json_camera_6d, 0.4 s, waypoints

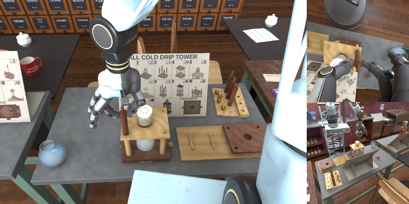R -97 34 653, -4 71 71, -98 12 -17, 15, tips 0 -20 175, 30 94 176, 0 18 177, -30 101 174. Camera 765, 1 -70 -71
{"arm": {"position": [-0.097, 0.034, 0.653], "rotation": [0.205, 0.698, -0.686, -0.978, 0.120, -0.170], "gripper": 0.015, "thumb": [0.000, -0.020, 0.175], "index": [0.030, 0.094, 0.176], "middle": [0.000, 0.018, 0.177], "ring": [-0.030, 0.101, 0.174]}}

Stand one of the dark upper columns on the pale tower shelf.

{"arm": {"position": [-0.097, 0.035, 0.655], "rotation": [0.206, 0.697, -0.687, -0.978, 0.126, -0.166], "gripper": 0.001, "thumb": [0.000, -0.019, 0.175], "index": [0.030, 0.094, 0.176], "middle": [0.000, 0.016, 0.177], "ring": [-0.030, 0.101, 0.174]}}
